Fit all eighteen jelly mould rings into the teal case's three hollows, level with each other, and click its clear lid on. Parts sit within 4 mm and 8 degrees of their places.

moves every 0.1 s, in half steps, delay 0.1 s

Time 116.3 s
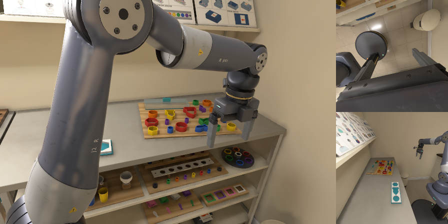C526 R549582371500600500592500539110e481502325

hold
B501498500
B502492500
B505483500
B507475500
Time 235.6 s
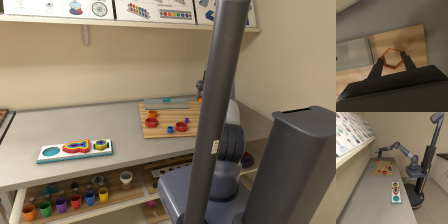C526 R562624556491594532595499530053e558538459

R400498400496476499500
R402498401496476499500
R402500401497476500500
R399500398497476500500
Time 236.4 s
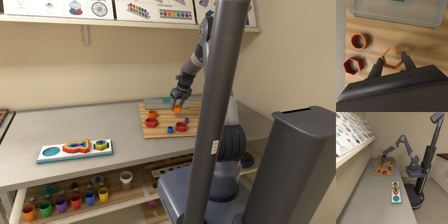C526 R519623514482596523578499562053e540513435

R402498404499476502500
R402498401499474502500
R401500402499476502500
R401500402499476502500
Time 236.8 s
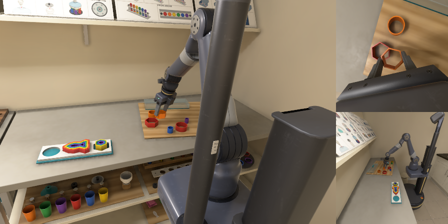C526 R497623492478596519566500575053e533508424

R399500401499476504500
R402498404499476504500
R400498400500476503500
R399498401500476503500
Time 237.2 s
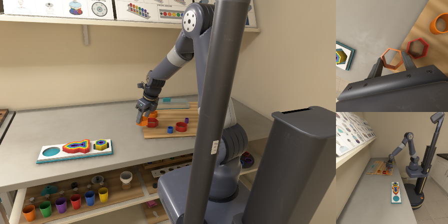C526 R475623471474595515551500586053e526506415

R399498404499476504500
R399498404501474506500
R404500408501476506500
R414502418502480504500
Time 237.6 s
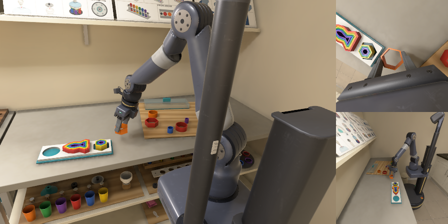C526 R454623450470595511535500594053e518506407

R435506436500484503500
R459510461500490503500
R479512482499496502500
R493510492499498502500
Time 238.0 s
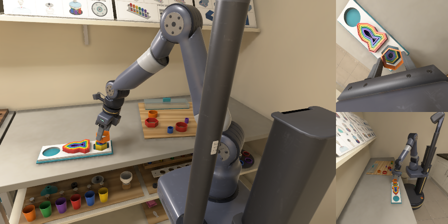C526 R439625436467594508523499597053e511508403

R500506500
hold
hold
hold
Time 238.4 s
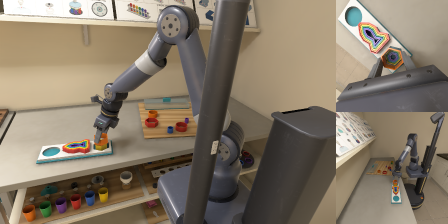C526 R438627435466594508522500597053e509509404

R500500500
R500502500
R500504500
R503506500
R503508500
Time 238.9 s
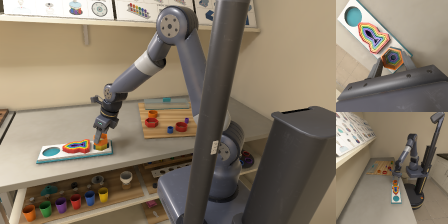C526 R438628435466594508522500597053e508509404

R503508500
R502508501
R502508501
R503508500
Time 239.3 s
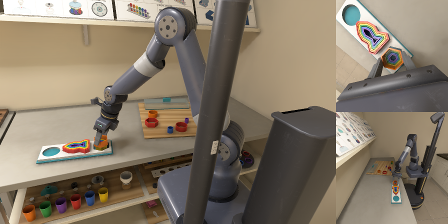C526 R438630435466594508522500597053e507510405

R503508500
R503508500
R503508500
R503508500
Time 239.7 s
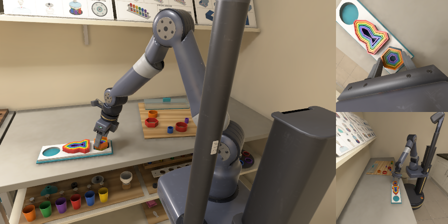C526 R438632435466594508522500597053e506511405

R500508500
R500508500
R503508500
R503506500
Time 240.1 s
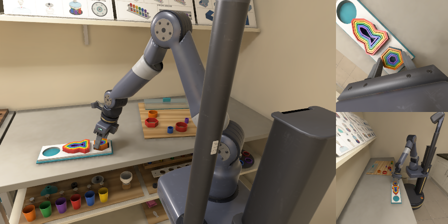C526 R438634435466594508522500597053e505512406

hold
hold
R503500500502500501510
R503500500502500501509
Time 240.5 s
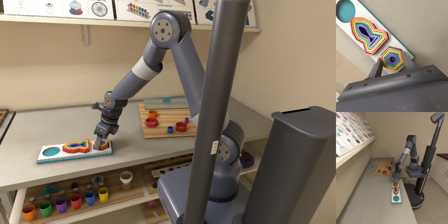C526 R438635435466594508522500597053e504512406

R503500500500500500500
hold
R502496501
R502486501
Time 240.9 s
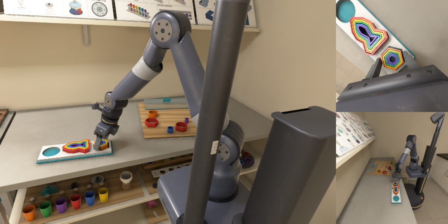C526 R438635435466594508522500597062e504512406

R504472501
R508462506498502499500
R516462515497506498500
R537474538494514495500
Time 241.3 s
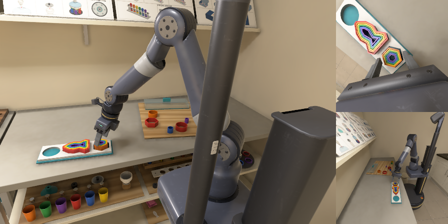C526 R439629436467594508524500597062e507510405

R559488562489524492513
R579498587487534488500
R591500601486538485500
R601498609486542482500
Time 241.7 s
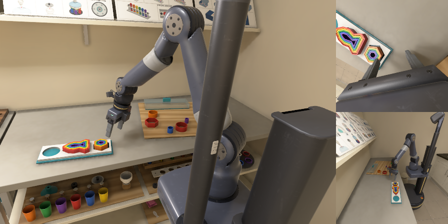C526 R452627451475597506543506590075e513509409

R601500609489544482500
R599500608490544483500
R599500608492544481500
R592502597493540482500
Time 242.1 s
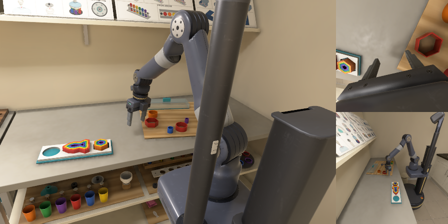C526 R474626474489599502570506571075e519511421

R579504585495534484500
R554510558498524489500
R533514535500514493500
R515512514500506497500
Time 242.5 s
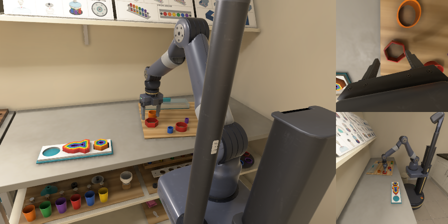C526 R488628490499600500584501554075e522516431

R505510504
hold
hold
hold
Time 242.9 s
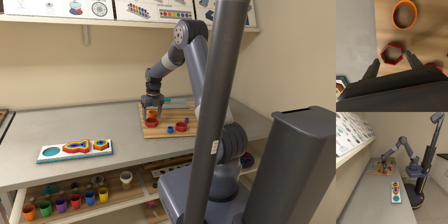C526 R489630491500600500585500552075e521517434

hold
hold
hold
R500498497
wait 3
R503508500
R504516501500500500497
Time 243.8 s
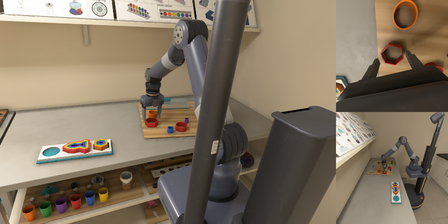C526 R489630491500600500585500552075e521517433

R503522500
R500524500500500500497
R500518500
R503510500500500500497
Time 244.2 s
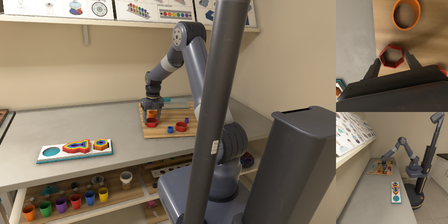C526 R489635491500600500585500552069e520519436

hold
R501500498502500501497
hold
R501498498500500500497
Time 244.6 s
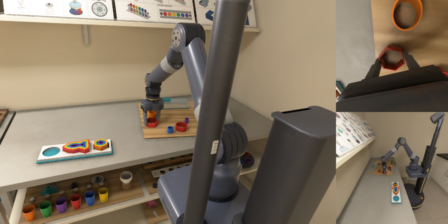C526 R489636491500600500585500552063e520520436

hold
R501496498
R496480492500498500500
R488464483500494500500
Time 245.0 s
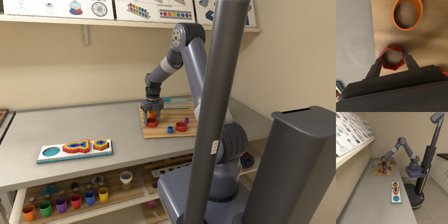C526 R489636491500600500585500552061e520520436

R467450460500484500500
R445446436500474500500
R425460413500466500500
R412480398500460500500
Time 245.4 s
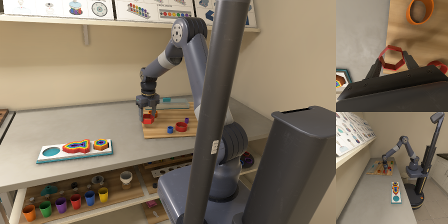C526 R482627483500600500579500562061e519515428

R406494392500458500500
R405498391500456500500
R405500391500456500500
R405500391499456502500
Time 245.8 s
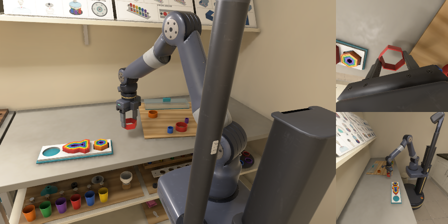C526 R462624461500600501556499583061e511512416

R415502403499460502500
R427504415499466502500
R447510440499476502500
R471514466499486502500
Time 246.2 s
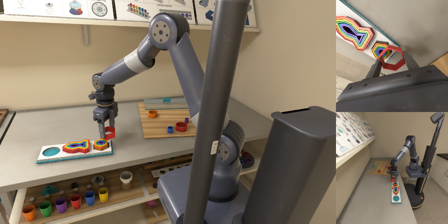C526 R443625439500600501529499596061e502514407

R488512486
R498508496
hold
hold
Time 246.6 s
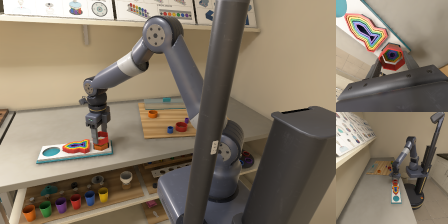C526 R438627435500600500523500597061e499516406

hold
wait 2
R503500502
hold
hold
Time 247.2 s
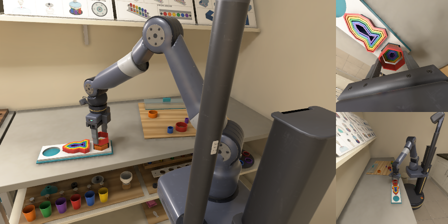C526 R438628435500600500523500597061e499516406

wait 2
R502502497500498500500
R501506496
R501508498
R503508500
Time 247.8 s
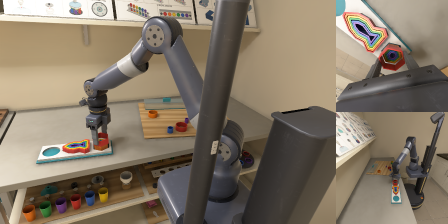C526 R438629435500600500522500598061e499516406

R503508500
R503508500
R503508500
R503508500
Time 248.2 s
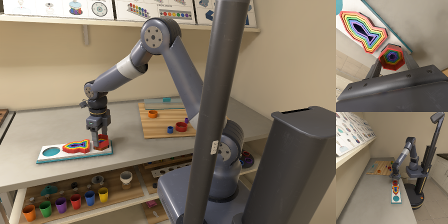C526 R438631435500600500522500598061e498517407

R502510501
R503510500
R503508500
R503508500
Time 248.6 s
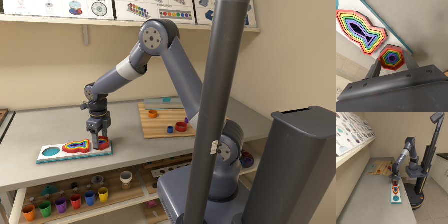C526 R439633435500600500522500598061e497518407

R502508501
R500508500
R501508498
R503506500
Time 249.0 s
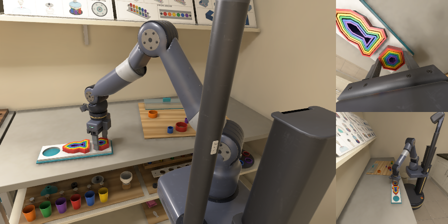C526 R438635435500600500522500598061e496519408

R503502500
hold
hold
R503500500500500500508
hold
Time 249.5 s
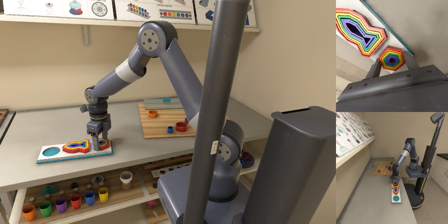C526 R438636435500600500522500598062e495519408

hold
hold
R503490500
R503476500
R506462502500502500500
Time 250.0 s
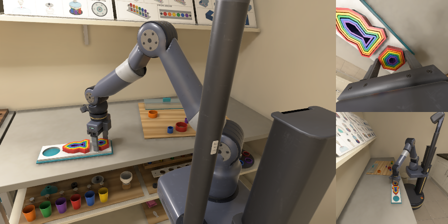C526 R439636435500600500522500598069e496519408

R511454506500504500500
R530460520500510500500
R557480538500518500500
R582494554500526500497
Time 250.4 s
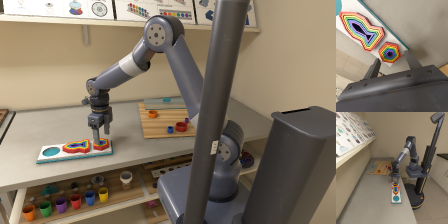C526 R441627437500600500526500597069e501515407

R601498569500534500500
R612498577500538500497
R620498580500540500500
R620500580500540500497
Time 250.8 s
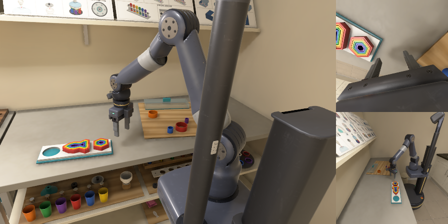C526 R462627451499600500548500588063e512510412

R620500580501538498500
R619500582501538498497
R619498582501540498500
R619498582501540498497
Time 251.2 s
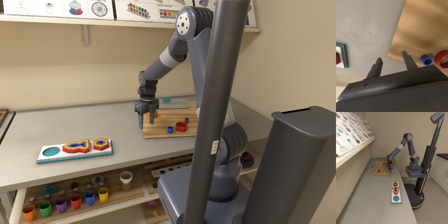C526 R487627468499600500571501570057e523508419

R617498581501538498500
R619498582501540498497
R619500582501540498500
R612502577501536498497
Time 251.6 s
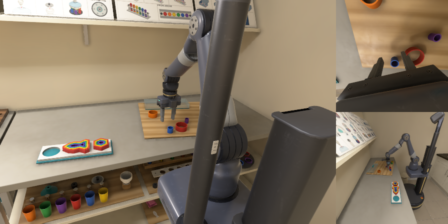C526 R513626486499600500589501546051e534510427

R601502569501532498500
R577506553501526498497
R547512533501516498500
R527514518501508498497
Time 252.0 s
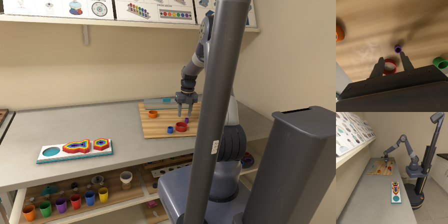C526 R534627500499600500597501523045e543514436

R511512506
R502506501500500500497
R498502499500500500500
R500500500500500500497
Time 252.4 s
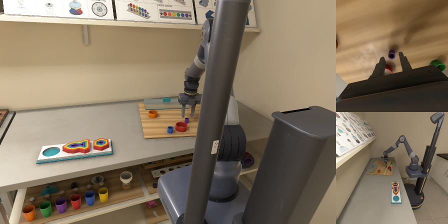C526 R537630503500600500598500520039e544516438

hold
R501498498500500500497
hold
hold
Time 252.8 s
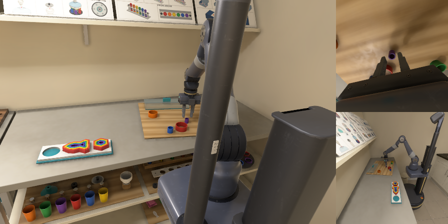C526 R537630503500600500598500520033e544516439

R500500497
hold
R500498497
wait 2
R501508498
R501516498500500500494
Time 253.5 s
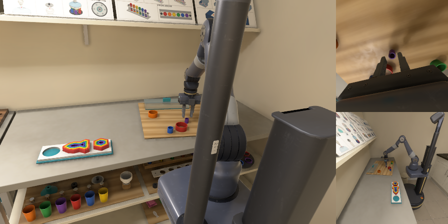C526 R537630502500600500598500520033e544515438

R501522498
R501524498
R501518498
R501510498500500500485
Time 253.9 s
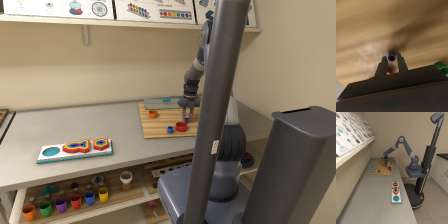C526 R537635502500600500598500520027e543517441

hold
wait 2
R500498500
R494484495
R481466488502496501500
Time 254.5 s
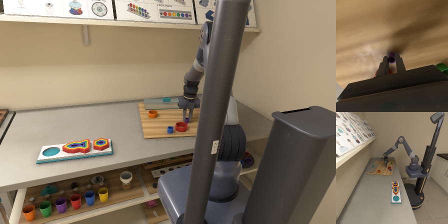C526 R537636502500600500598500520021e543518441

R456450472502490501500
R430448457500486500500
R402464444498480499500
R387484434500476500500
